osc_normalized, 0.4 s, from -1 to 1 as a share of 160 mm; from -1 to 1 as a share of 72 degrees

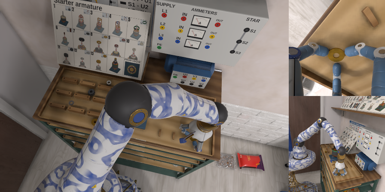R 405 -340 12, 0 1 -100, 97 26 0, 36, tips 0 -26 133, 22 13 133, -22 13 132. Base. Camera 120 -158 797, 48 7 -87, 22 -97 4

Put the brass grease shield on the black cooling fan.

[0.000, 0.000, 0.000, 0.000, 0.000, 0.000, 0.69, 0.000, 0.035, -0.001, -0.039, -0.022, 0.000, 0.033, -0.023, 0.000, 0.000, 0.000, 0.000]
